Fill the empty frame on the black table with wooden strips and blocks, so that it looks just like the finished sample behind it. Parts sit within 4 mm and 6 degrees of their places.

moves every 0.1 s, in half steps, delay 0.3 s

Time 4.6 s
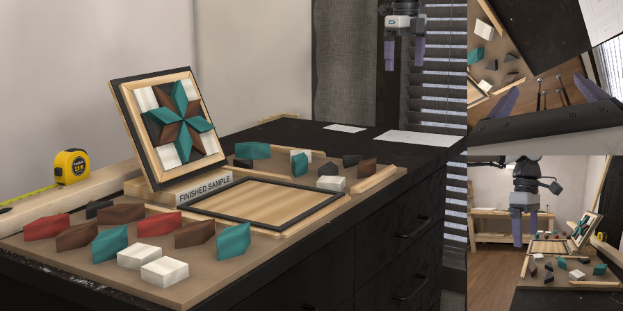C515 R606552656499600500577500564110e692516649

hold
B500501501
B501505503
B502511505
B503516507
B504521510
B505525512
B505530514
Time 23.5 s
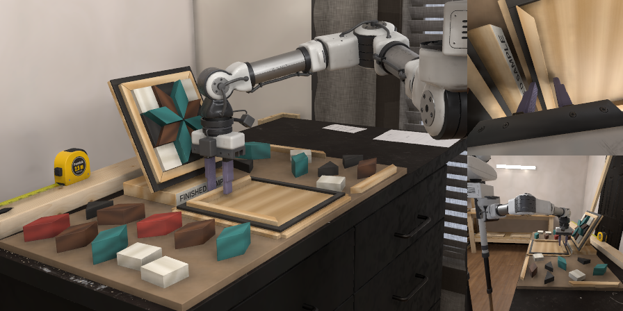C515 R490604580499600499581500441033e576532601

R603488526
R605492527
R603492526
R604492524
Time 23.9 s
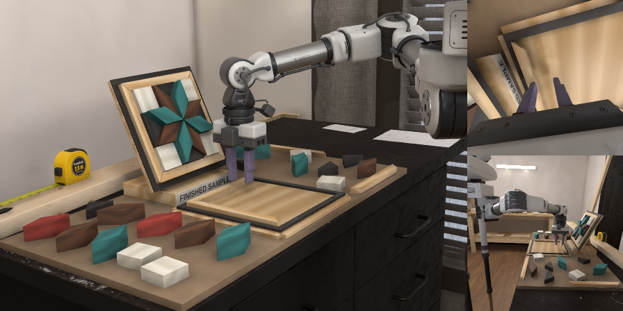C515 R506600584499600500581501441033e594528602

R604494524499502497500
R603494526
R603494526
R603494526
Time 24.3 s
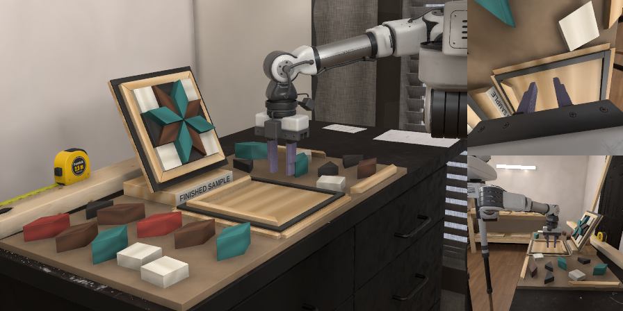C515 R529599590499600500581501441033e618526598

R603496526
R603496526
R603498526
R599498525
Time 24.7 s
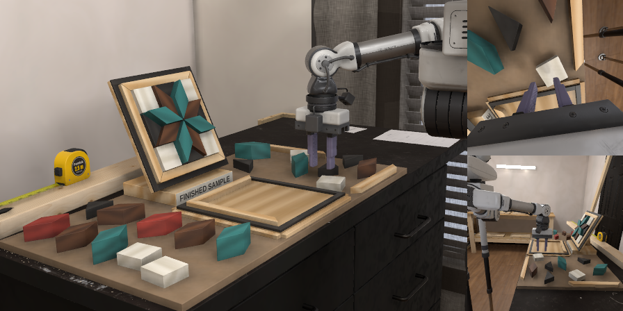C515 R552598595499600500580500440033e640526588

R582500521
R559504515
R530504506
hold
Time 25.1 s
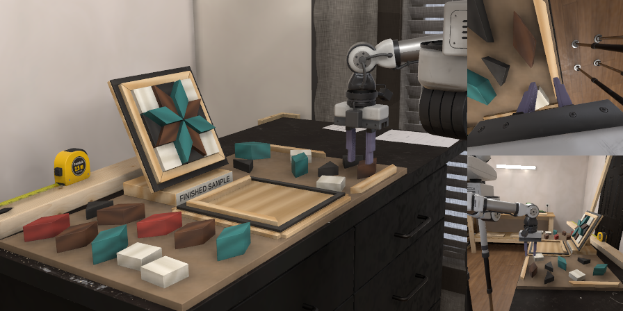C515 R573597600499600500580500440033e658528574

R500500500
hold
R499506502
R501532503
R502556501
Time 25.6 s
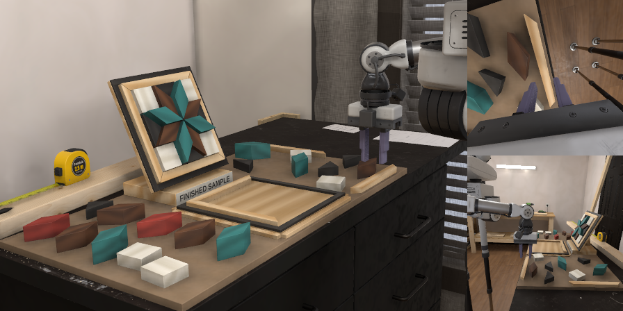C515 R576598601500600500580500440033e660528571

R502550501
R502530501
R500514500
hold
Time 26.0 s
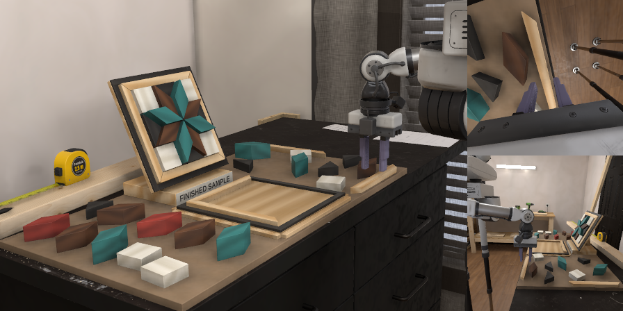C515 R577606602500600500580500441033e660532573

hold
hold
R500500500500500500480
hold
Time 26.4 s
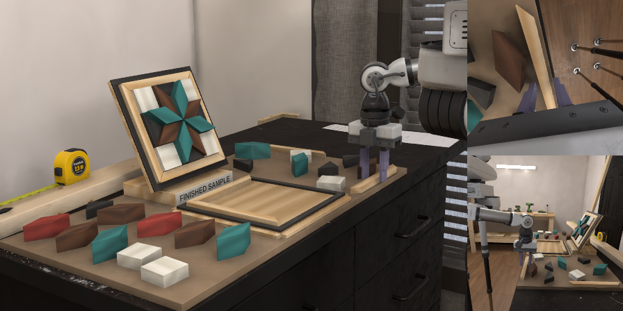C515 R577608602500600500580500440033e660533573

hold
hold
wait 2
R500490500500502500500
R500474500500508500492
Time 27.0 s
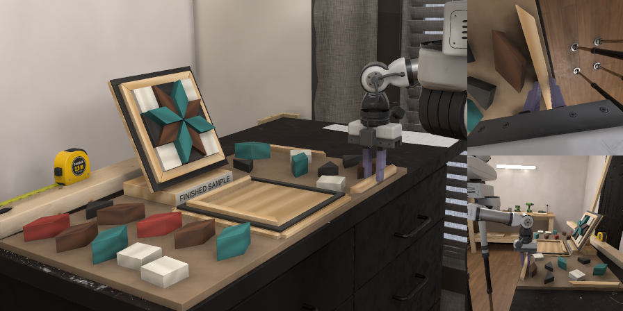C515 R577608602500600500580500440018e660533573

R496460499500518500500
R488452498500530500500
R478452496500536500500
R469456493500538500500
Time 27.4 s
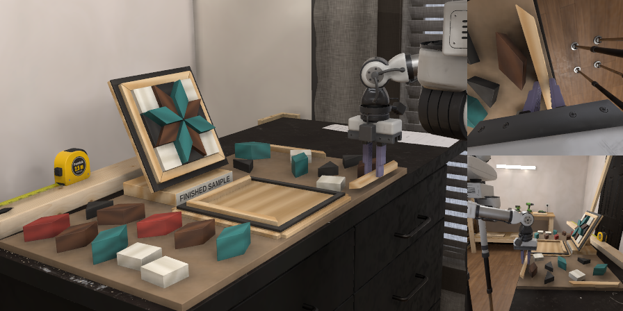C515 R576603602500600500576500435018e660530572

R461464490500538500500
R453472489500538500500
R447478487500538500500e459500536
R443484486500538500500e458510540
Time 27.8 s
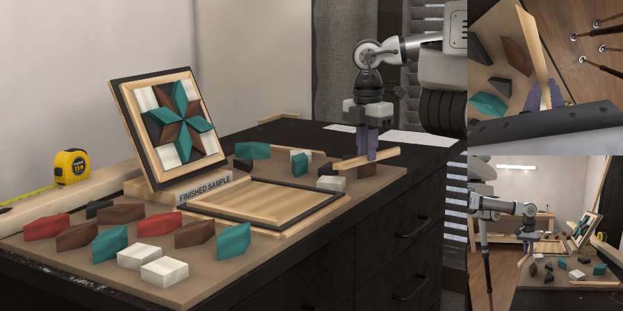C515 R570594600500600500555500416018e655523574

R441490487500538500500
R437494486500538500500e444488537
R435500485500536500500e444512544
R435504485500536500500e442518543
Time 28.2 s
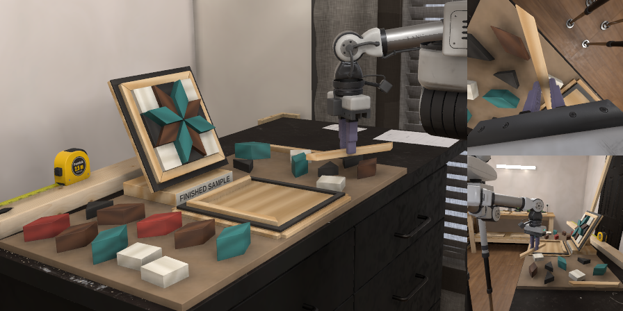C515 R558590597500600500529500404018e646522582

R437508486502538501500
R437512486502538501500
R441514485500538500500
R445516487500538500500
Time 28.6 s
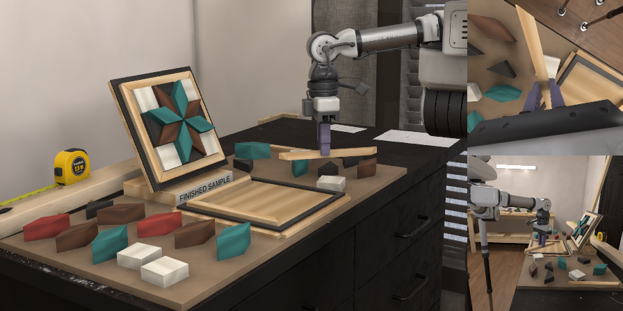C515 R544591594500600500501500400018e633523591

R451518489500538500500
R457520489502538501500
R465522492502538501500
R472522494500538500500e473526516
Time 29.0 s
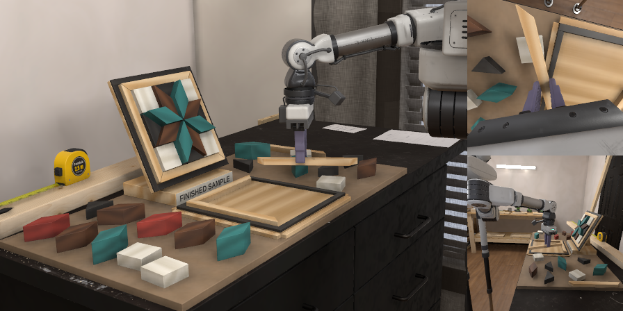C515 R532594592501600500473500404018e620521596

R480520495499534502500e486540516
R490514499499526502500e490526509
R498508499500516500500e495506502
Re500500500
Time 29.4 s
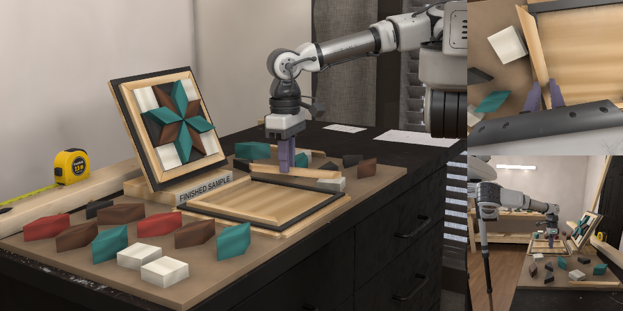C515 R525599590500600500447500415018e613526599

hold
hold
R498514499502500501500
R498526499
hold
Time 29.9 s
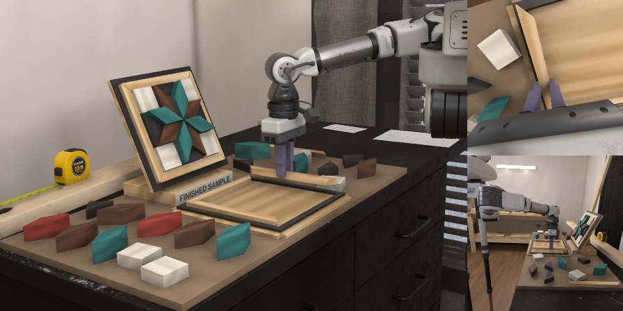C515 R525600590500600500441500419018e613526599

R499502497499502502500
R499500497
R499506497500500500500
R499510497
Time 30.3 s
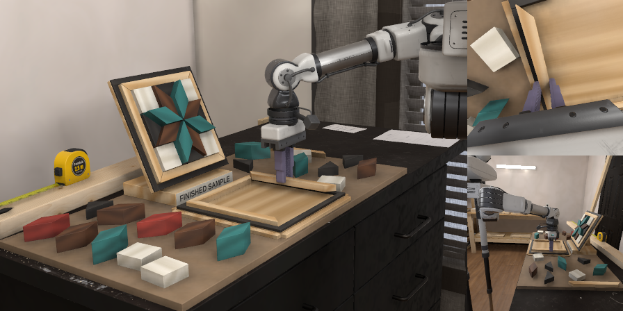C515 R525604590500600501441500419018e613528600

R498508499
R501506503
R503504503
R501504503
